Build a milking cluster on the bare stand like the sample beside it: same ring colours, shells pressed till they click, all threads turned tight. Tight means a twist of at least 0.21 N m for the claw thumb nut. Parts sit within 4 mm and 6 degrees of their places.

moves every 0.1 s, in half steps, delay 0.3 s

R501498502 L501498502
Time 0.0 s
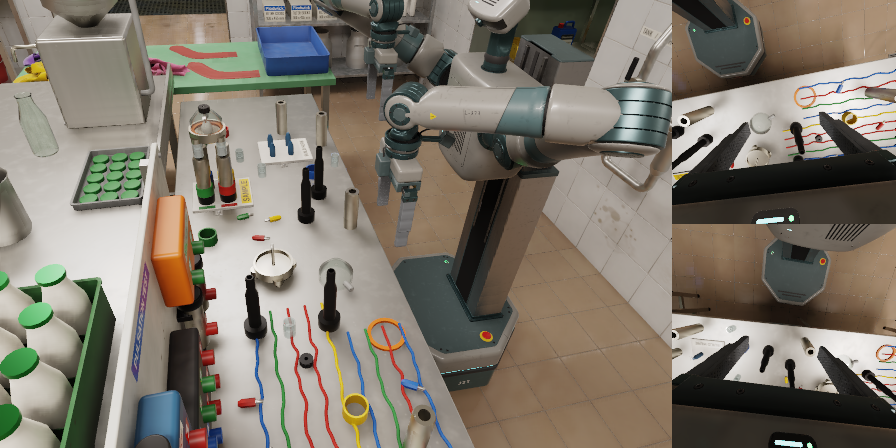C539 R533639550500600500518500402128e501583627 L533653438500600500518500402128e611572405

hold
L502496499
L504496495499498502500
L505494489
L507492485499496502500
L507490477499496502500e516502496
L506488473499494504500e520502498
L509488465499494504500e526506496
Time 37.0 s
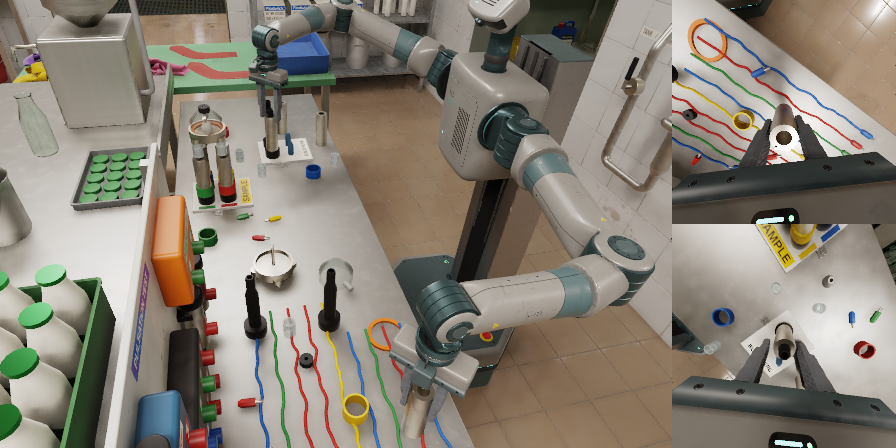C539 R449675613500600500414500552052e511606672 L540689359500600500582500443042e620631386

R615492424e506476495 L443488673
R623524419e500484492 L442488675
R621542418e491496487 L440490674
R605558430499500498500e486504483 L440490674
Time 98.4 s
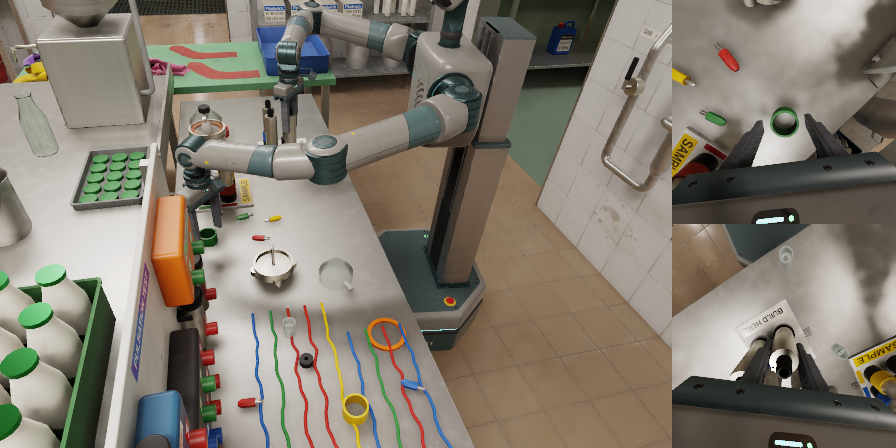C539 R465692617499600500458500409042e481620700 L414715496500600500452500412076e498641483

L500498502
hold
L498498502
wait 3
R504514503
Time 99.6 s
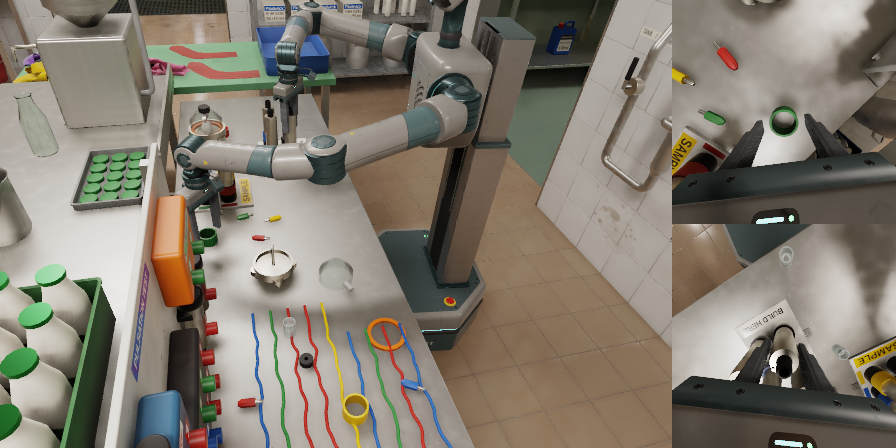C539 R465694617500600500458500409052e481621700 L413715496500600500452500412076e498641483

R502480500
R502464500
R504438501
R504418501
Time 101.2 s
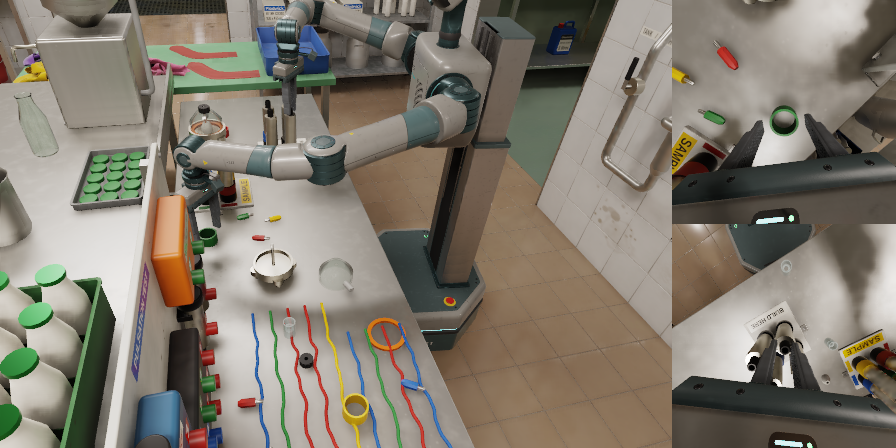C539 R465676617500600500458500409025e483611701 L413715497500600500452500412076e498641483

R502520500
R502524500
R502524500
R502530500
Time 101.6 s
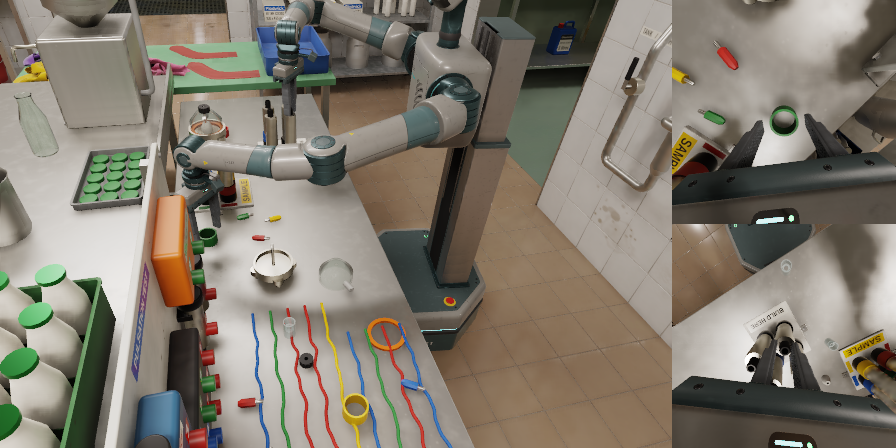C539 R465678617500600500458500409026e483612701 L413715497500600500452500412076e498641483

R502532502
hold
hold
hold
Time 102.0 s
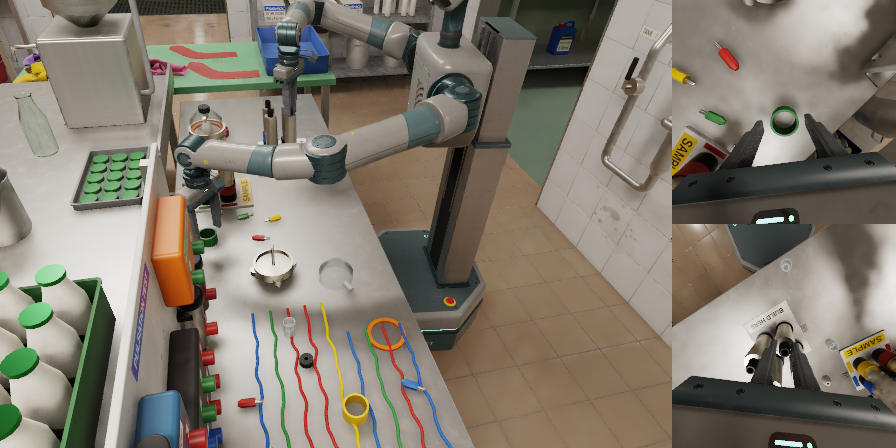C539 R466678617499600500458500409026e483612700 L414714497500600500452500412076e498641483

hold
R502516502 L502498500500500500471
R502500502 L502494502
R502484500 L502480500
R502464502 L502460502
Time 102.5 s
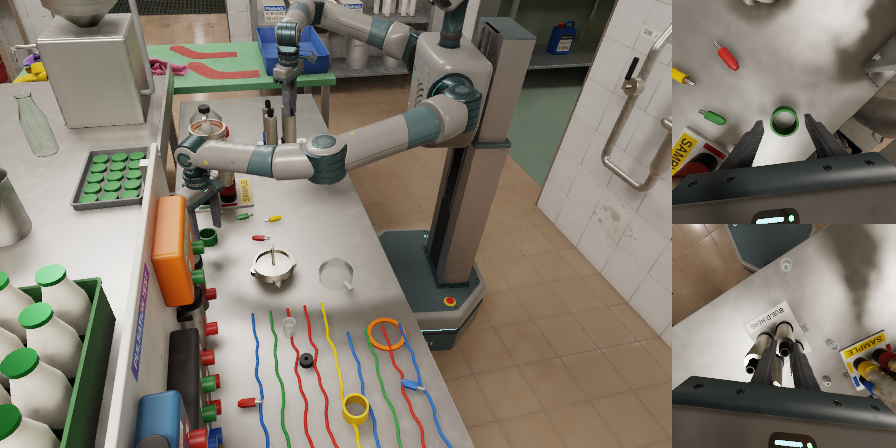C539 R465678617500600500458500409026e483612700 L414715497500600500452500412068e498641483

R495430505 L508426510e498460498
R486406511500502500500 L520398524e502444490
R463412523500514500500 L544394558
R438436535500530500540e509470504 L567408593
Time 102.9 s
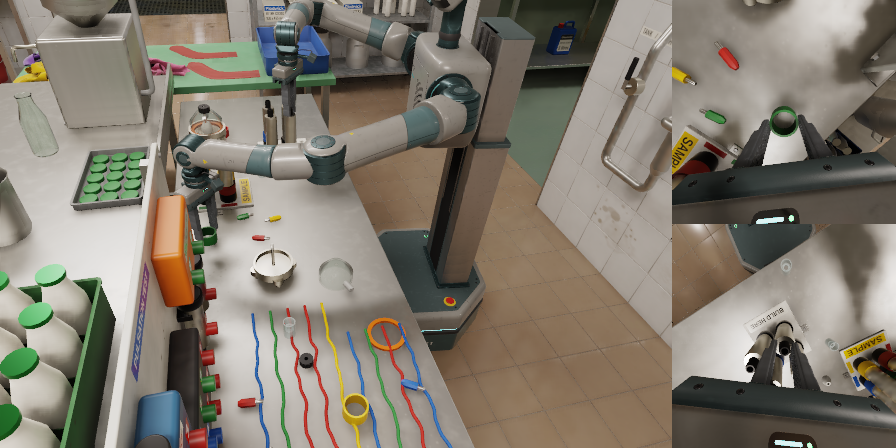C539 R465674617500600500458500409025e483610701 L413710497500600500452500412051e498638482

R415470546500554500540 L586424621
R402496554500574500533 L594434633
R386516563500586500500 L597438639
R372524570502592502500 L596440641
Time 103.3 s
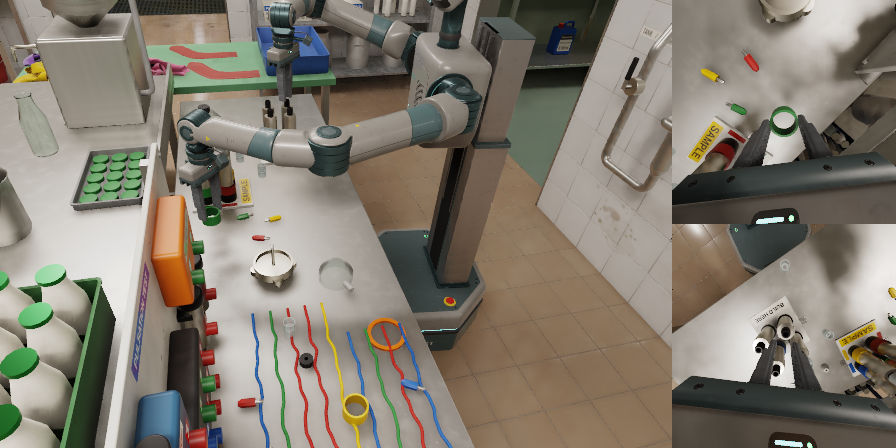C539 R457662622500600500446500416066e485604701 L422695509499600499452499412051e502630477

R360530576502594502500 L589440646
R358532578502594502500 L582438651e473470544
R368530572502596502500 L571438657e463466562
R381528564502596502500 L562440661e455460581
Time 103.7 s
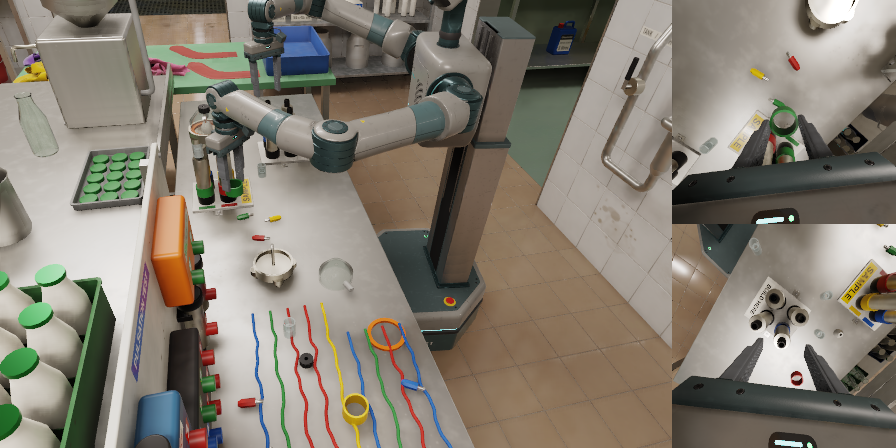C539 R440665630501600500416501445076e485607702 L435687528499600499452499412051e502626476

R402528554502596502500 L549438663e450462598
R413532548502592502500 L539440665e449458612
R416544544501580504500 L526438668
R414562544501562504500 L516440668
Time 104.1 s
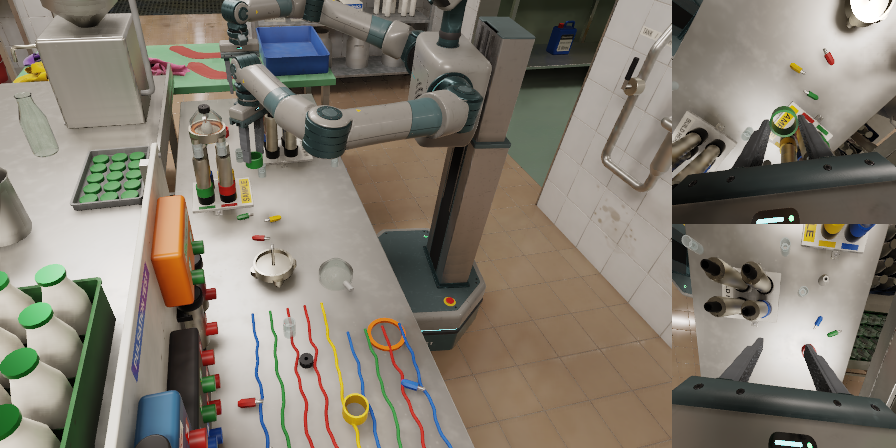C539 R417670643502600500400502501076e482610697 L446676555499600499452499412051e496619487

R416592544502540502500 L506440666
R423616540502520502500 L503444660
R441628531 L501450649502500500500
R461628521 L499460636e486472632
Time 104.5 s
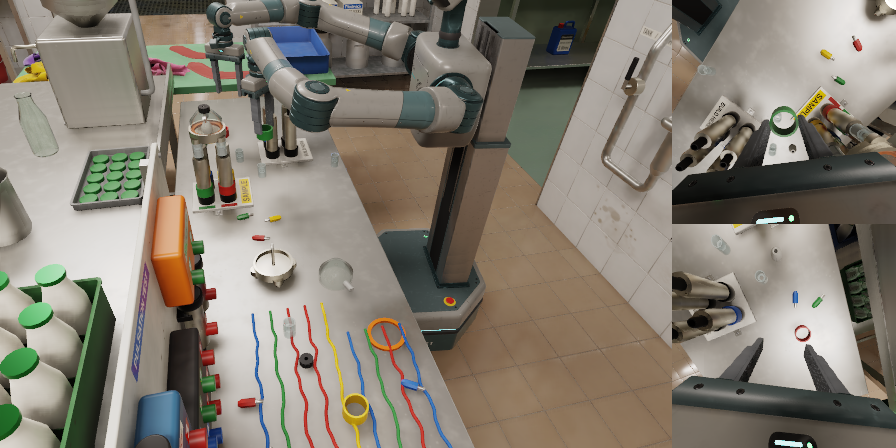C539 R403679650501600500408501539076e478615690 L449666582500600499452499412051e488612508

R482614511 L501484616
R493596503 L501508596
R498570500 L502532564
R500548498 L501546537
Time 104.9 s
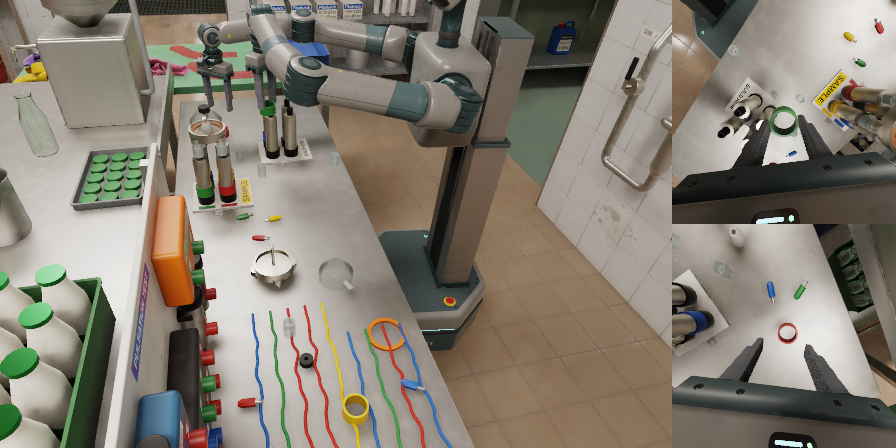C539 R395697654501600500409501542076e475627684 L449660603501600500452500412051e485607530

R503528496 L501544515
L501534504
L504520501
hold
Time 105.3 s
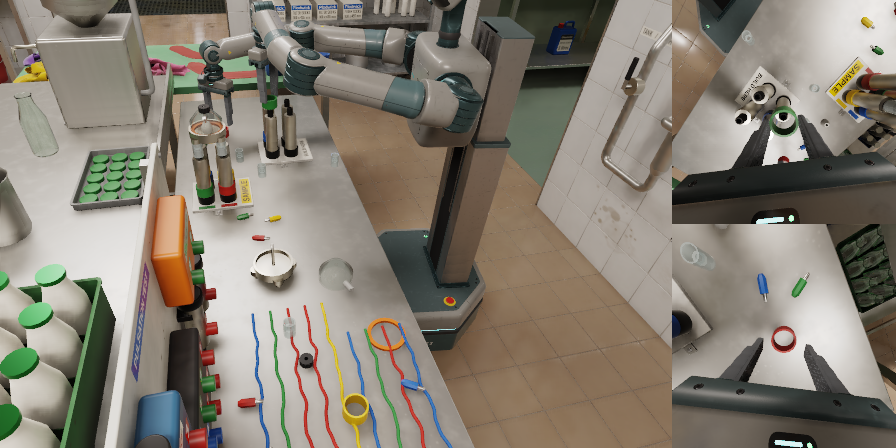C539 R394709655500600500409500542076e475633683 L448665614500600500452500412051e484611537

hold
hold
hold
hold
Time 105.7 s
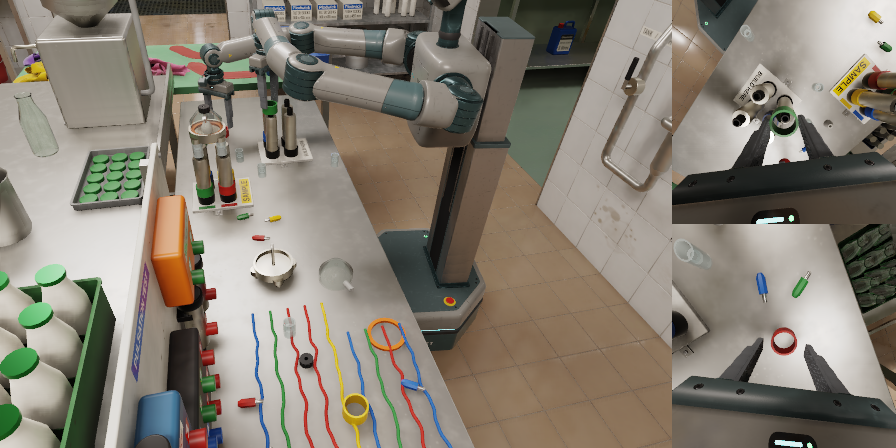C539 R395710654500600500409500542076e475633683 L448669614500600500452500412051e484612537

L503498496
R505496497 L503498495
L505498495
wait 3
R502508498 L503510496
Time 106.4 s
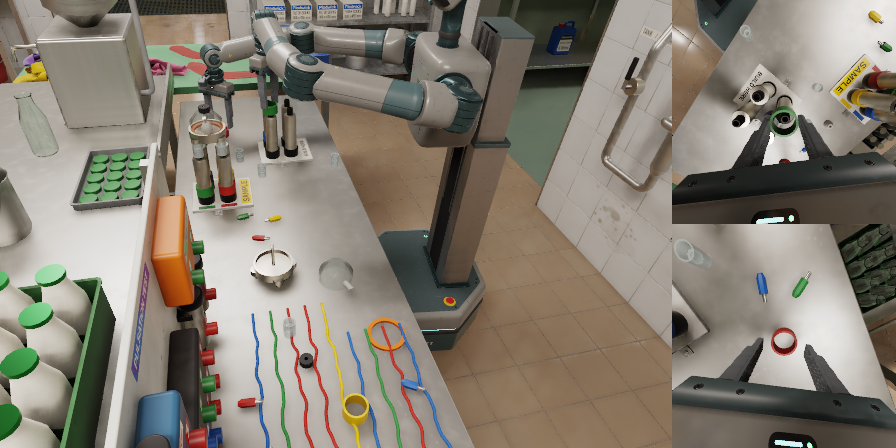C539 R395710654500600500409500542076e475633683 L449669614500600500452500412051e484613537

R502520498 L503526495
R502528498 L503548495
R502526498 L501566494
L503590496e493552495
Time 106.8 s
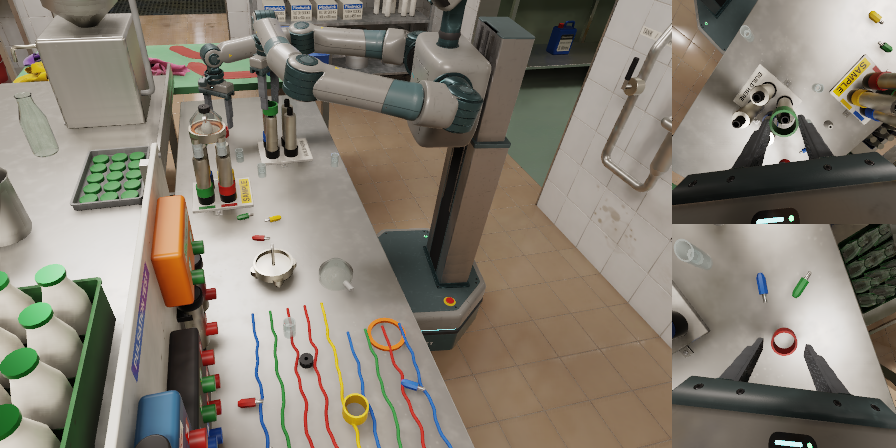C539 R395711654500600500409500542076e475634683 L449670614500600500452500412051e483613536

L502606498e493562496
L504612499e495562495
R504498499 L504604499
L502590498
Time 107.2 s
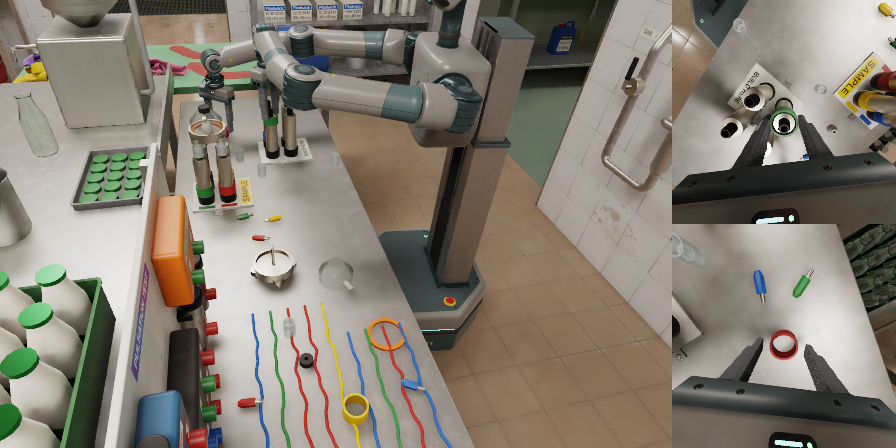C539 R394715654500600500409500542076e475636682 L449685613500600500452500412051e482621535

L502574498
L502554498
L504536499
L502520498
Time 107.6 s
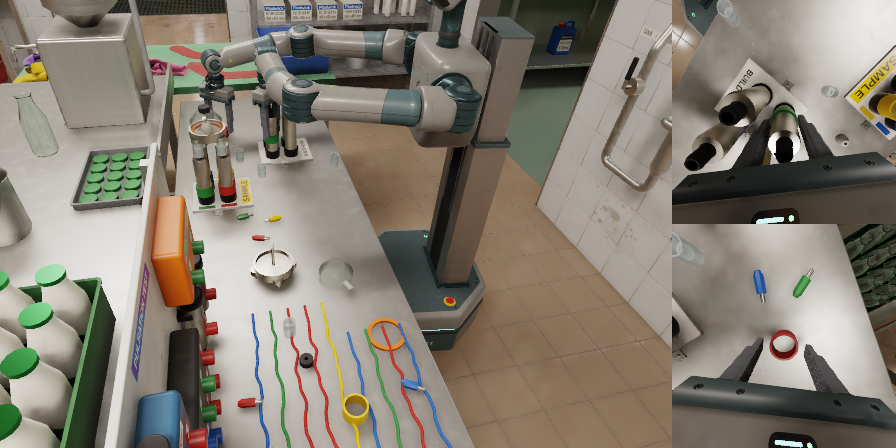C539 R394715654500600500409500542076e475636682 L449699613500600500452500412051e482629535

hold
hold
hold
hold
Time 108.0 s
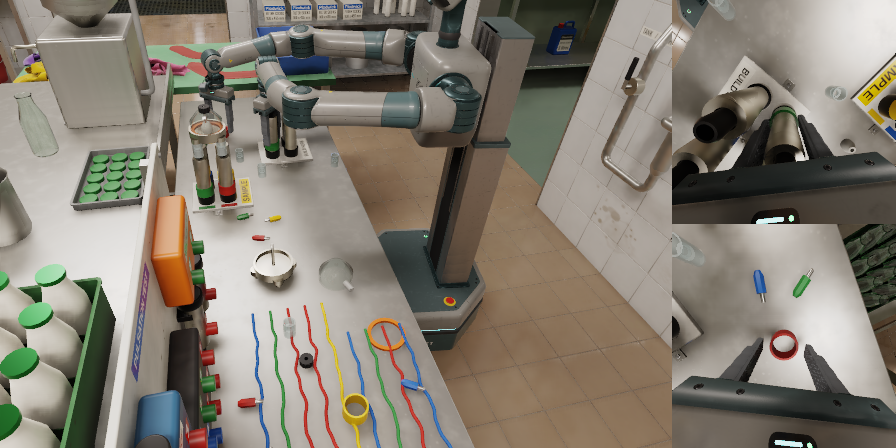C539 R395715654500600500409500542076e475636682 L449704613500600500452500412051e482633535

R504498499500500500471 L502498498500500500511
hold
hold
hold
R502488498 L502488498
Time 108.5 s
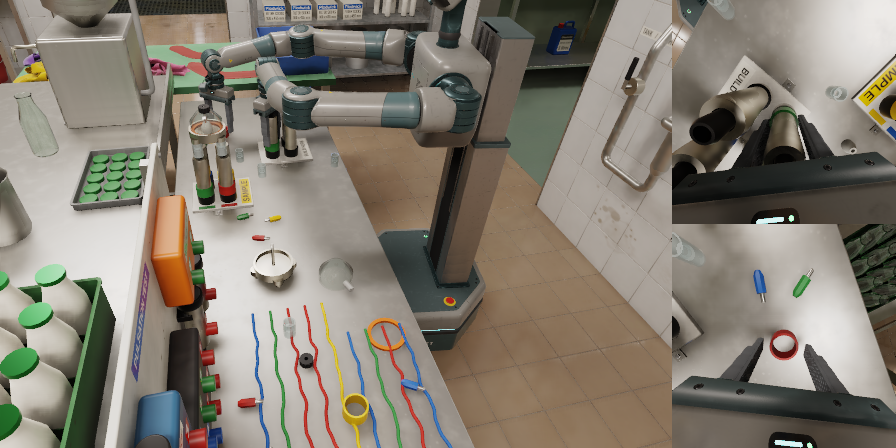C539 R395715654500600500409500542052e475636682 L449704613500600500452500412062e482633535

R502472498 L502470498
R502442498 L502438498
R504406499 L502402498
R509372496 L502366498e505422503
R516348493 L502336498
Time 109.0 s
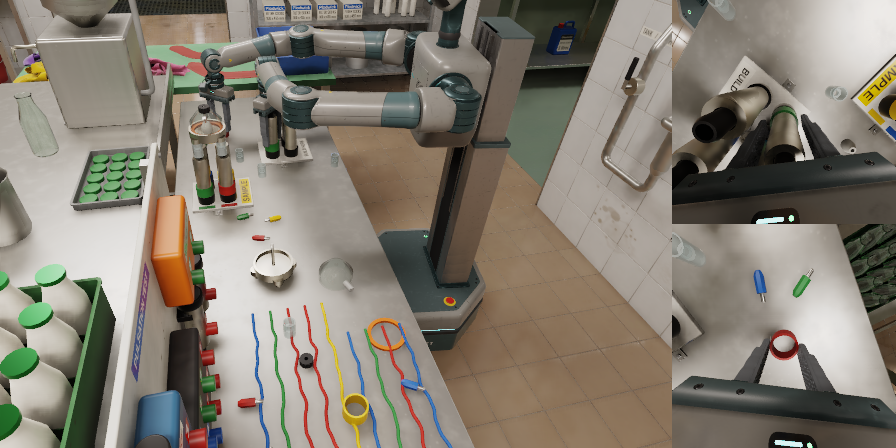C539 R394712654500600500409500542052e475634683 L449701613500600500452500412062e482631535

R532336484e512408511 L508328481
R554338472 L518338451
R582352459500502500500 L529380406
R607374444500504498500 L539438363
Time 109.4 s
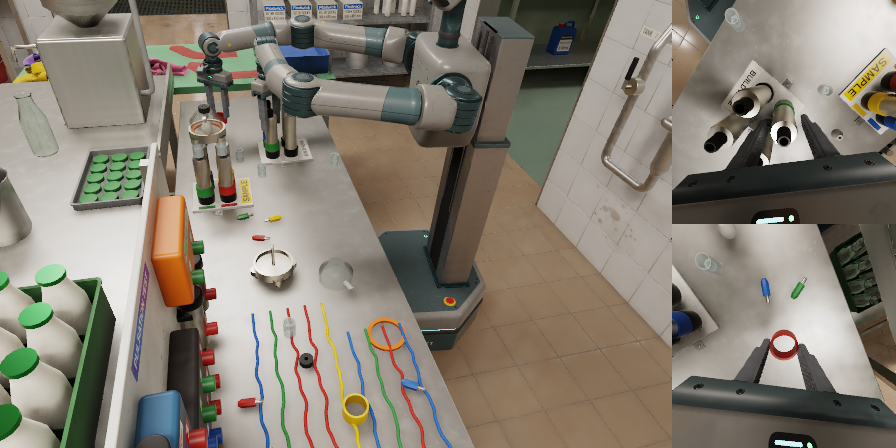C539 R396690653500600500409500542052e476622685 L449678613500600500452500412062e483617535

R627402434500508498500 L545490336500500500514e530502339
R643428425500510498500 L550522320
R652448422498510498500 L551534316
R659460419498510498500e526462534 L555538315
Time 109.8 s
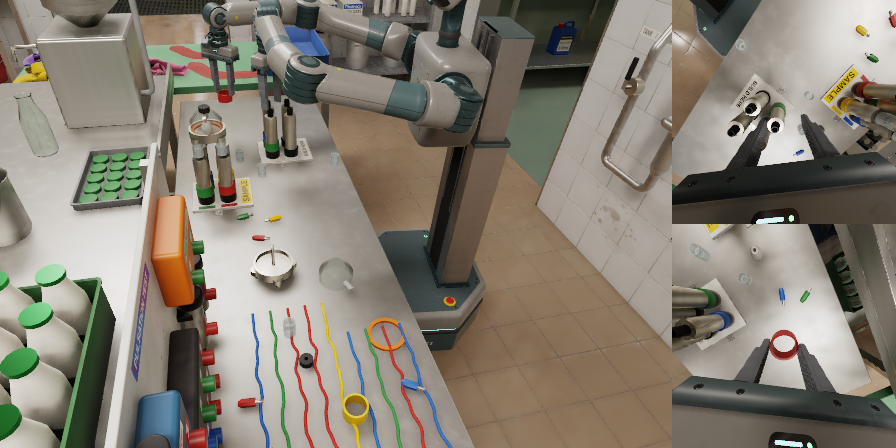C539 R410669646499600500410499543052e481608694 L454663595499600500452500412067e486610517

R659466419498508498500e520462520 L555538315
R656468421498508498500 L555538313
R650472424498508498500 L553538313
R638478430499510496500 L553540315
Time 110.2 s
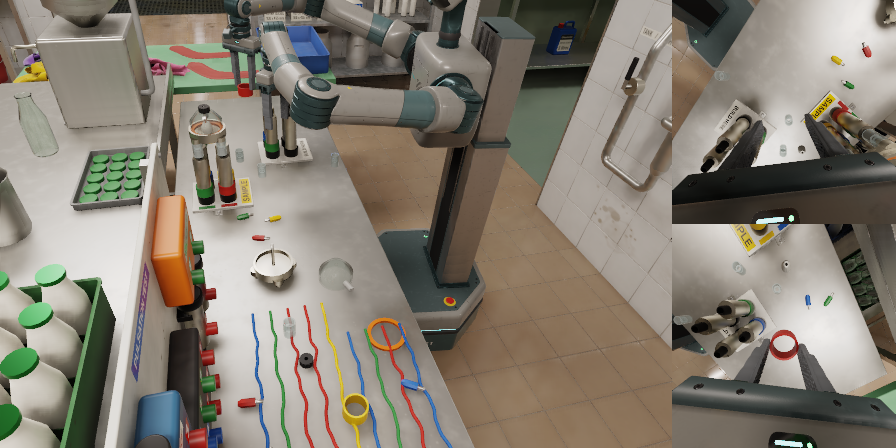C539 R431662635499600500412499548052e486601701 L460668570499600501452500412076e496615489

R620494438 L553538317e619534364
R600518448 L553538317
R575538462500502498500 L553536317
R547552477 L552536319
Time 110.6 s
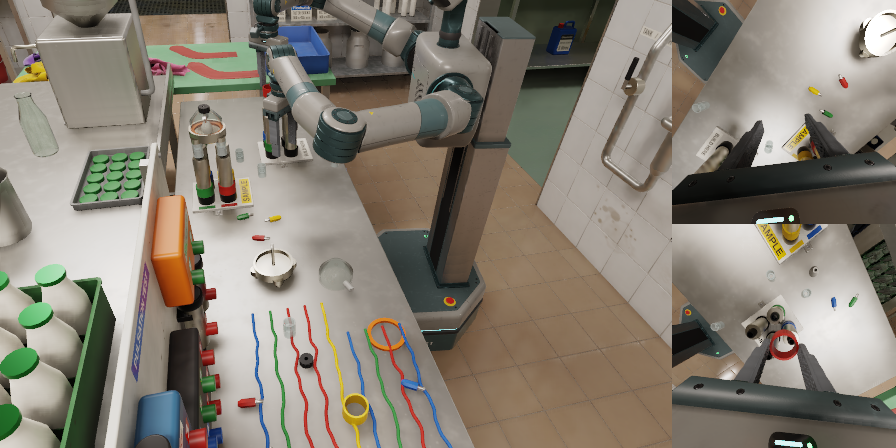C539 R456658622499600500415499552052e488596701 L469675537499600501452500412076e513621464

R525550489e491518496 L552536319
R513542496 L554536321
R506528501 L552534319
L554534319
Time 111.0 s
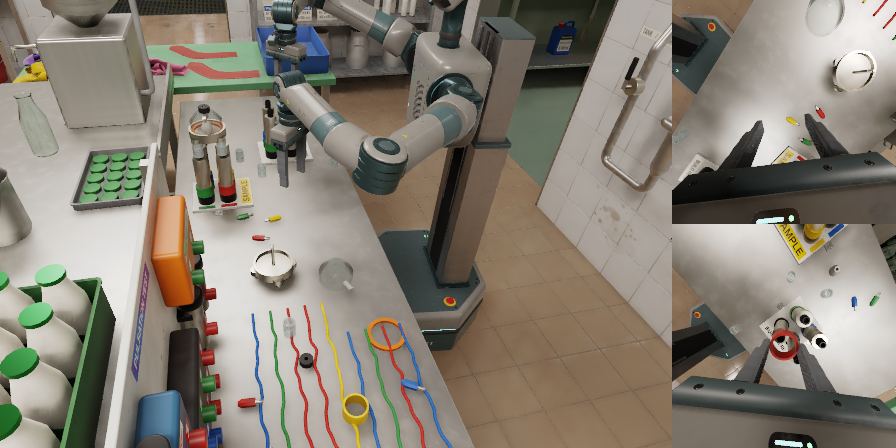C539 R465665617500600501415500553052e487598699 L477681507499600501452500412076e536626446

L552534319
L552536319
L552534321
L552534319
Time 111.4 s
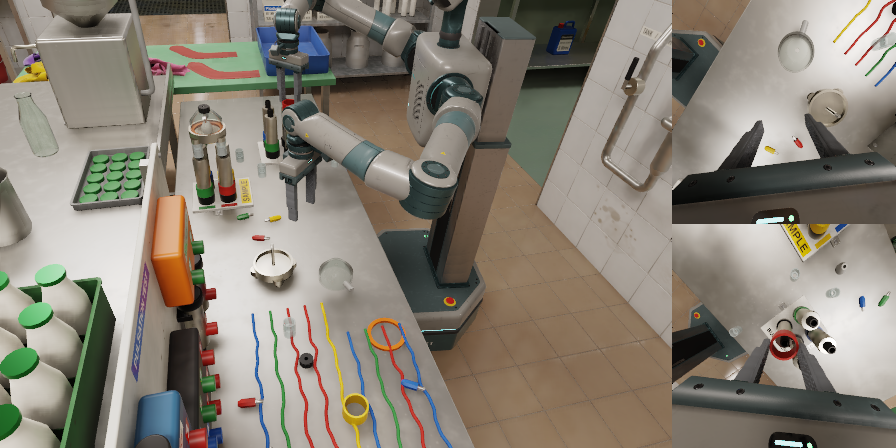C539 R466668617500600500415500553052e486599699 L486687478500600501452501412076e559631436

L552534319
L552534319
L552534319
L552534319
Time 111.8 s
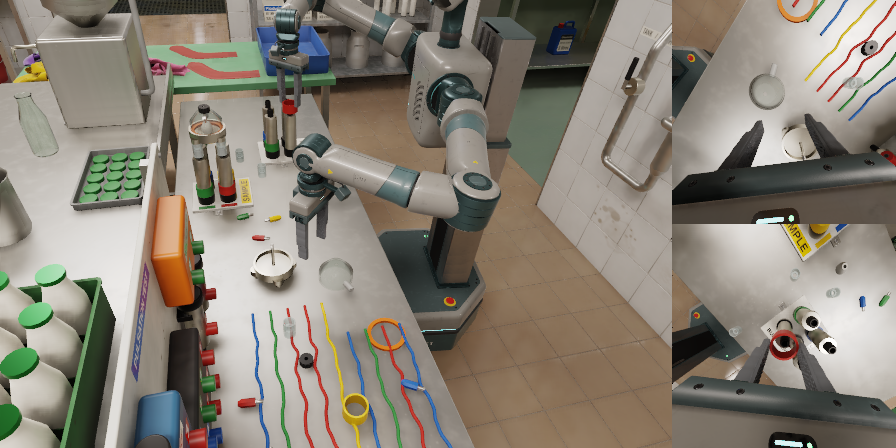C539 R466668617500600500415500553052e486599700 L492692453500600501452501412076e577632432

L552534319
L552534319
L552534321
L549534324
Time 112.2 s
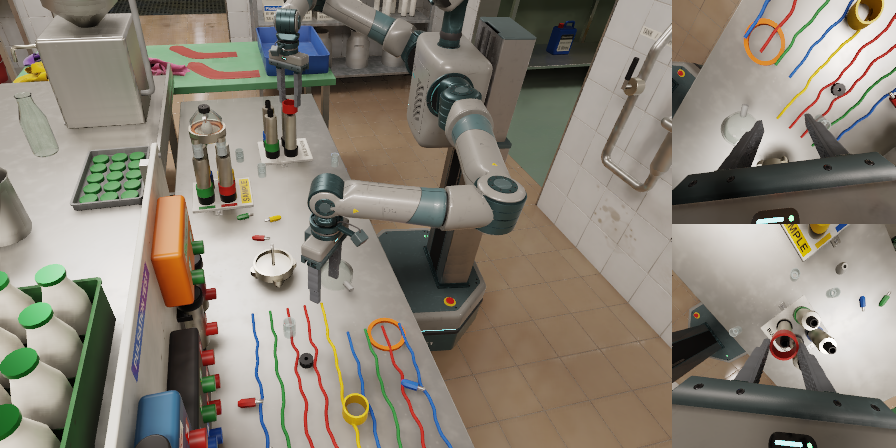C539 R466668617500600500415500553052e486599700 L502699420500600501452501412076e586633431

Re498502498 L545532334e455504501
L540528349
L534522368
L530516390
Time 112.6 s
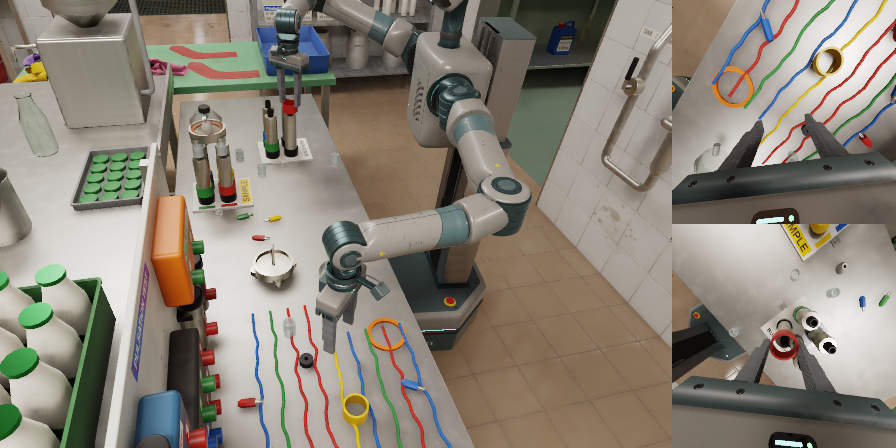C539 R466668617500600500415500553052e486599700 L509704395500600501452501412076e585634432

L523514415
L516510440
L507504465
L501500484498500500500
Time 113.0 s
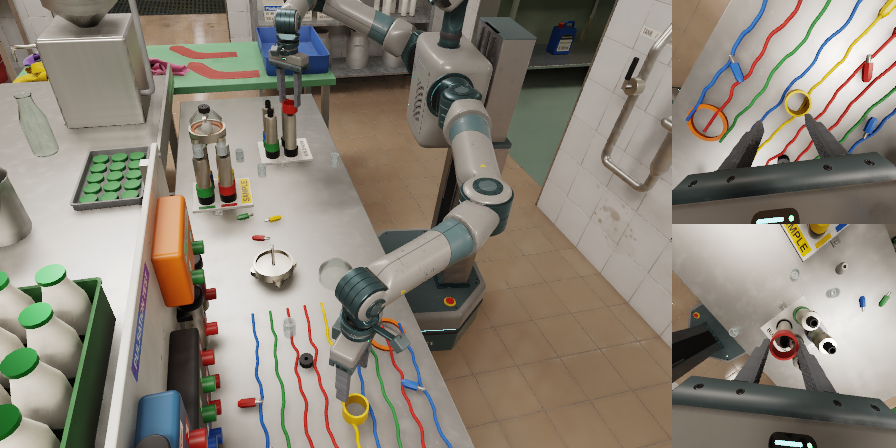C539 R466668617500600500415500553052e486599700 L515709373500600501452501412076e575635432

hold
hold
hold
hold
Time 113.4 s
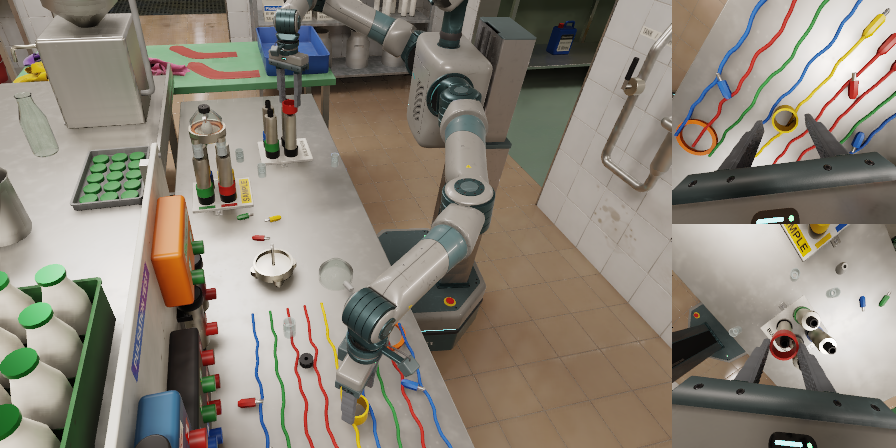C539 R466668617500600500415500553052e486599700 L516710367500600501452500412076e570635433

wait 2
L501496504
R499500504 L500496508
hold
R501500506
hold
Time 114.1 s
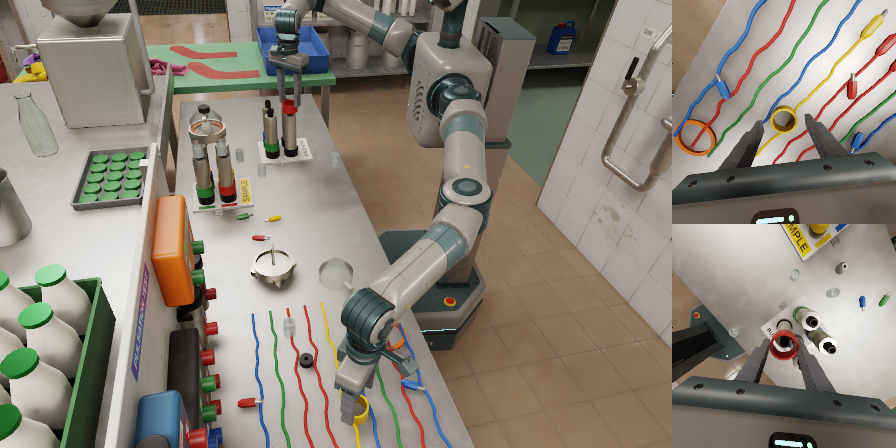C539 R466668617500600500415500553052e486599700 L516710367500600500452500412076e570635433

hold
R502498502
hold
R502506500 L502502502
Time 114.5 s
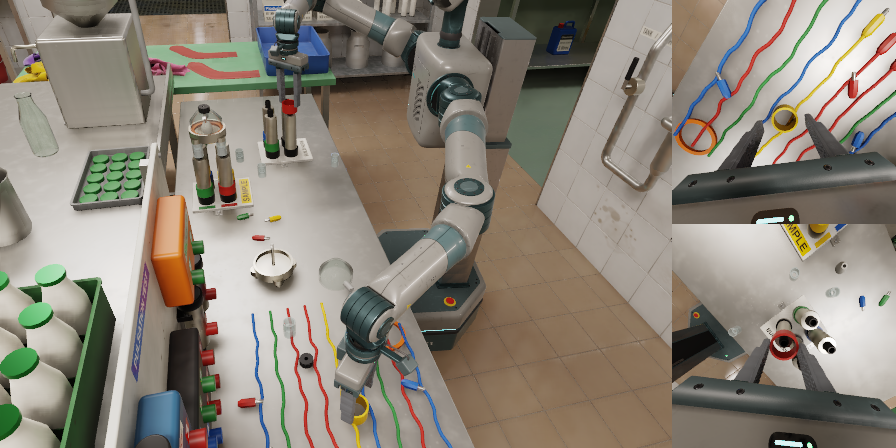C539 R466669618500600500415500553052e486599700 L516710368500600500452500412076e570635433

R502518498 L502514502
R502538498 L500522502
R500556500 L500526502
R500580500 L500518502
R502600502 L501510504
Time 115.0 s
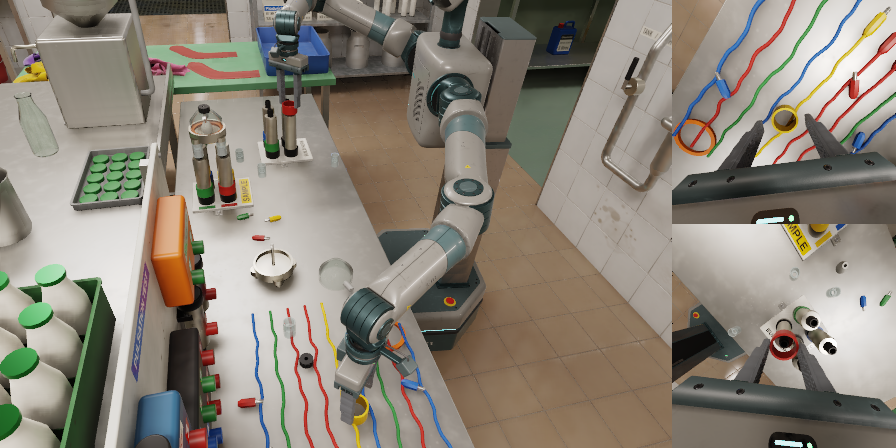C539 R466671617500600501415500553052e486601700 L516712368500600500452500412076e570636433

R504610503e484558499
R504610503
R502596502498500502500
R502582502
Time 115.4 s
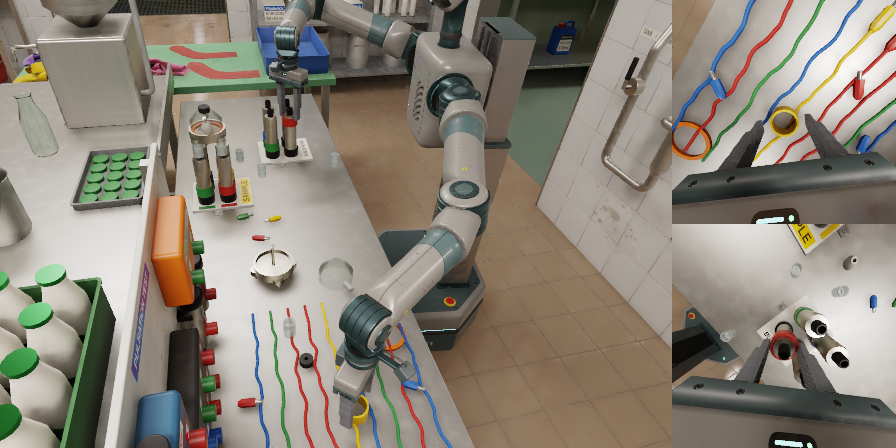C539 R465686617500600501415500553052e483609700 L515715368500600500452500412076e569637433

R502562502
R502546502
R502528500
R502514500
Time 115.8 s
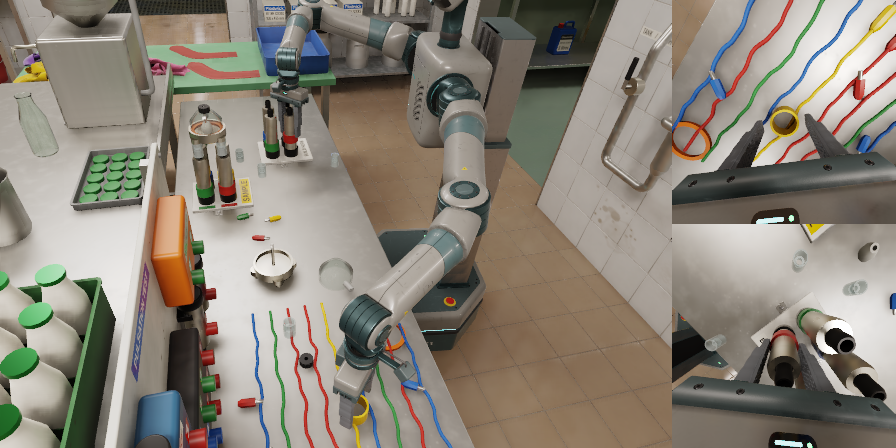C539 R465701617500600500415500553052e482617699 L515715368500600500452500412076e569637433

hold
hold
hold
R502498502500500500510 L502496502500500500471
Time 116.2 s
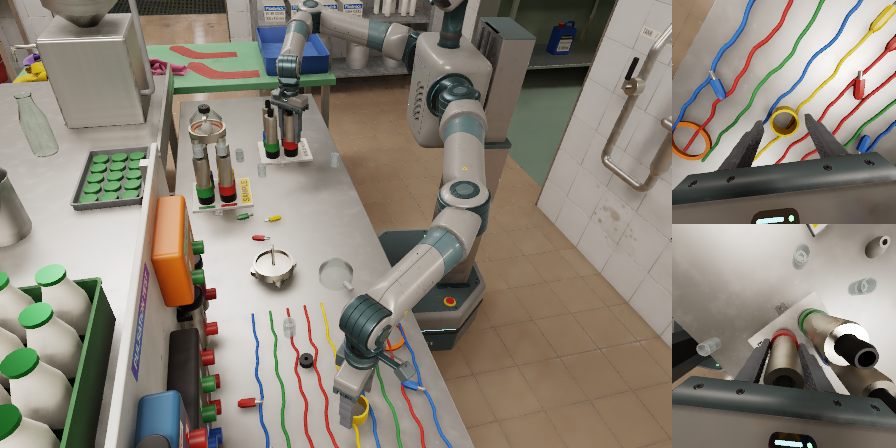C539 R465704617500600500415500553052e481619699 L516715368500600500452500412076e569637433

hold
hold
hold
R502496502 L502494502
R502482502 L502480502500500500495
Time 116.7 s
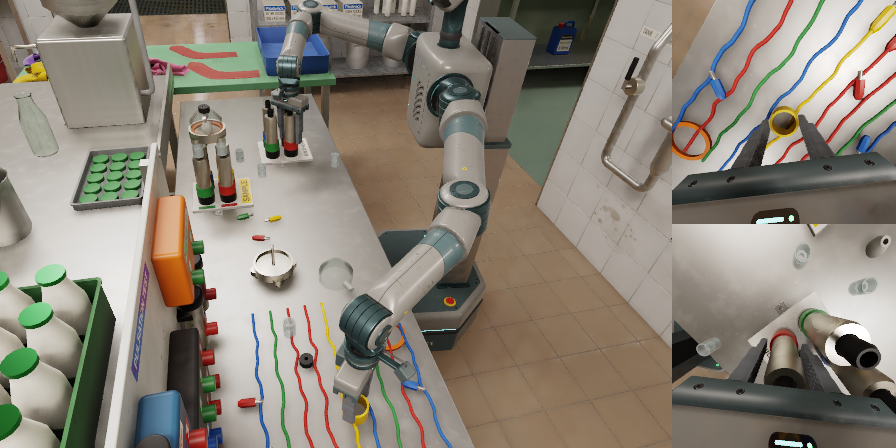C539 R465704617500600500415500553062e481619699 L515715368500600500452500412051e569637433

R502462502 L501458504
R502426502 L501426516
R502396502e512440502 L497402534
R502374502e515428499 L488408569
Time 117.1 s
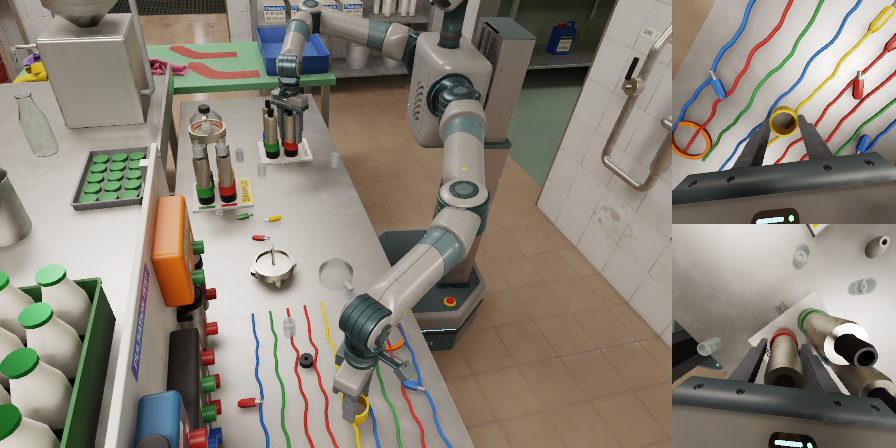C539 R465701617500600500415500553062e481618699 L515712368500600500452500412051e569637433

R504368503e517426497 L484430601
R500366508e520428500 L476454630500500500500
R491360525 L472464653
R477374555 L468468673
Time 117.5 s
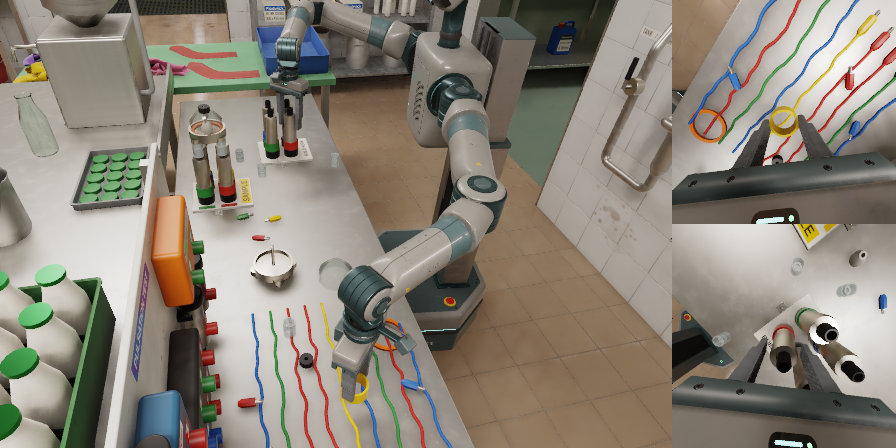C539 R466682617500600500415500553062e484608700 L513698378500600499452499412051e578632432

R461418596 L467466685
R446468630 L467466689
R436508650e543534592 L466466691
R432528658e545540591 L464468691
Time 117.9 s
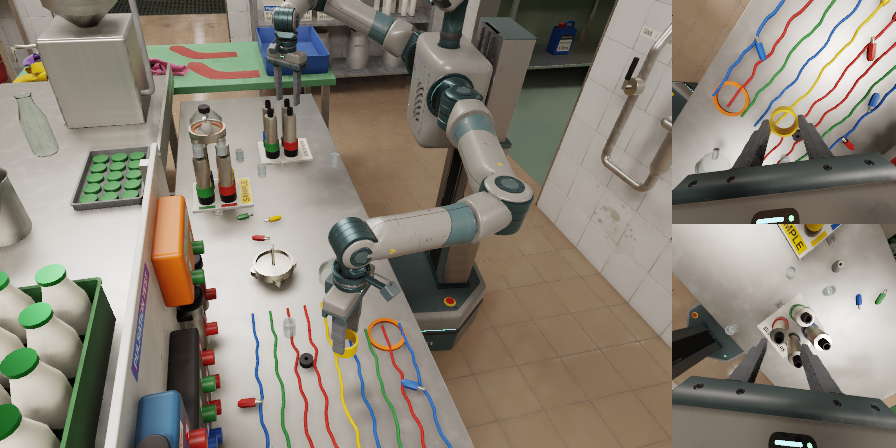C539 R462664624500600500415500553062e489599705 L508694400500600499452499412051e588632431

R432536660e545540582 L464470691
R434538660e542544574 L465470689
R434538660e542538565 L465468689
R433538662e528524542 L464468691e415488508
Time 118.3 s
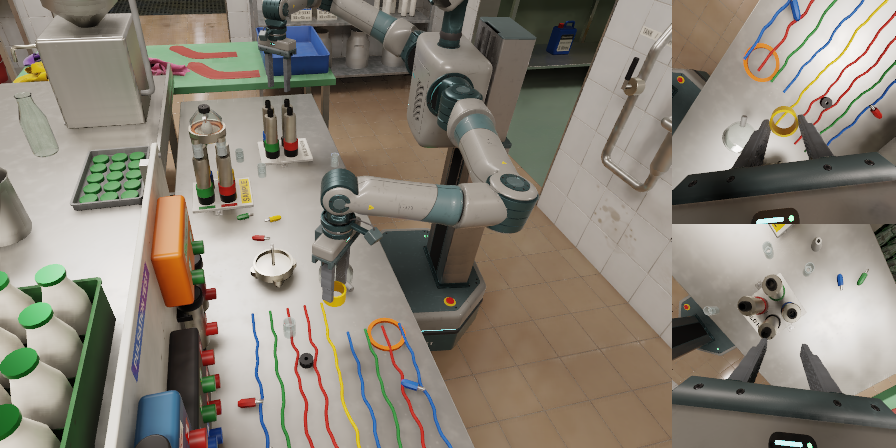C539 R451667648500600499415501553062e496605720 L503689430500600499452498412051e588631431

R431538662e533536547 L464468691
R432536656e525536538 L465468689
R438534647 L465468689
R446530628 L465468689
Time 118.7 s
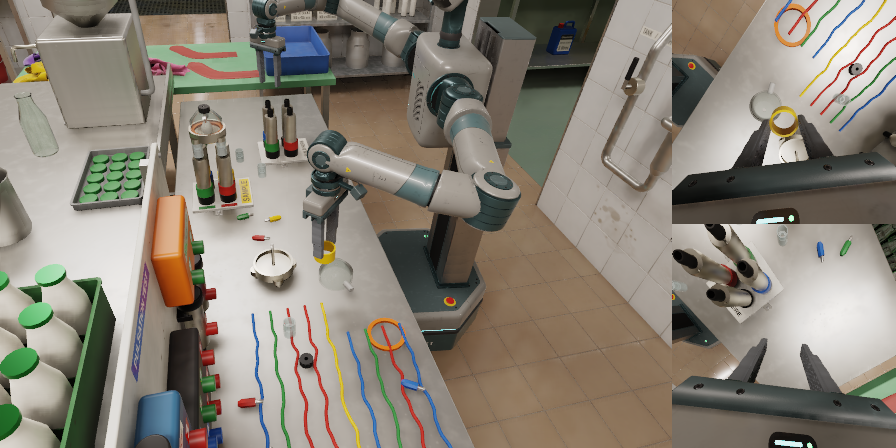C539 R439674676501600500415501553062e503610730 L496684463499600499452499412051e576630432

R460522598 L464470691
R473514566 L465468689
R485506536 L465468689
L465468687
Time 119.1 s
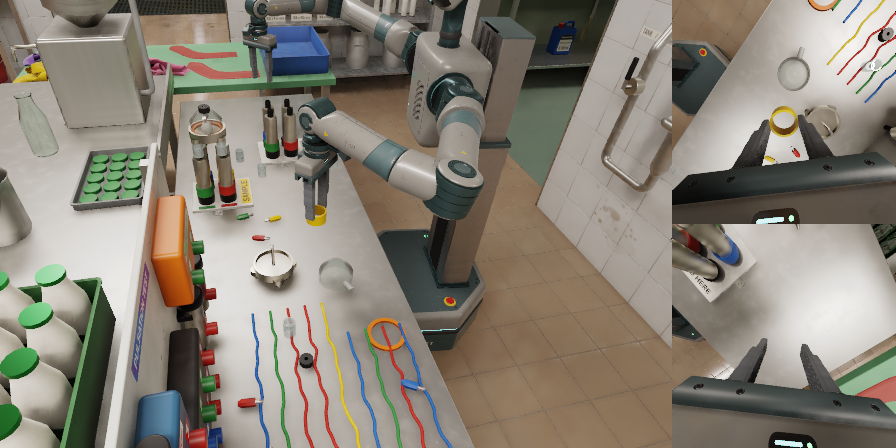C539 R431679694501600499415501553062e506615735 L491679489500600499452499412051e556626437

L465468687e344464599
L465468687
L467468687
L467468687
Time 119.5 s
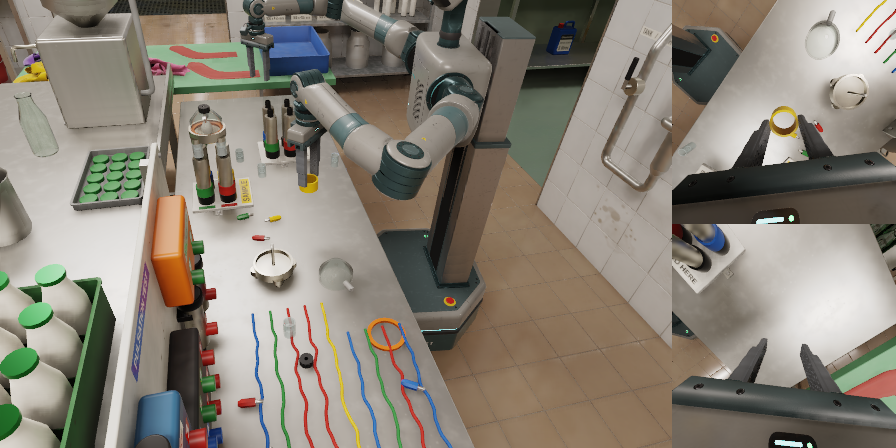C539 R429680699500600500415500553062e506616735 L484674518500600499452499412051e531621449

L467468685
L465468685e388462655
L466468683e401462662
L466468683e414464666
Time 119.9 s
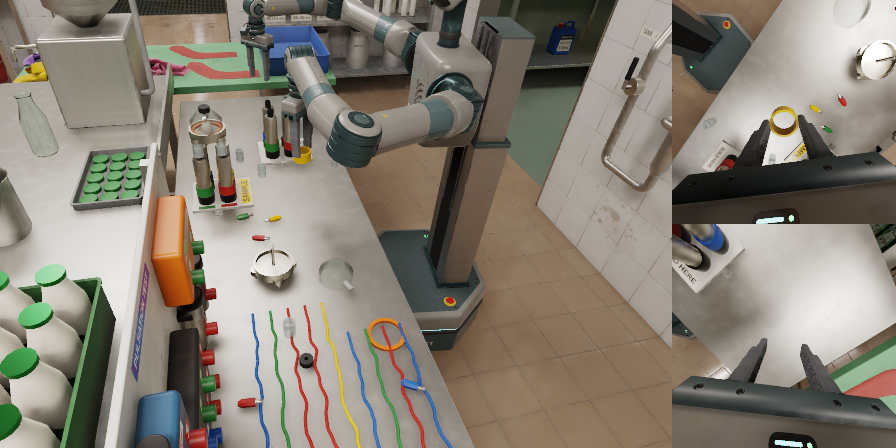C539 R429680699500600500415500553062e506616735 L479669548500600499452500412051e508615470

L466468683e425470673
L466468683e439472675
L466468683e450476678
L467470679e465476677
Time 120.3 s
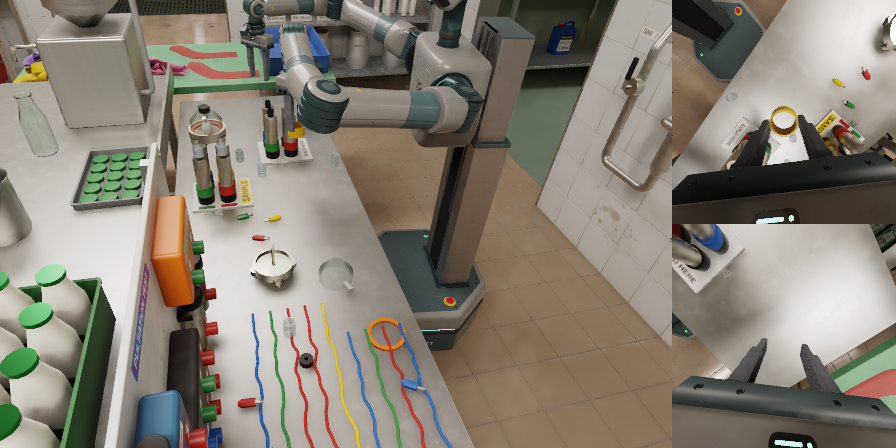C539 R429680699500600500415500553062e506616735 L472664581501600499452500412051e493609497

L468470669
L469474657
L472480641
L476494622
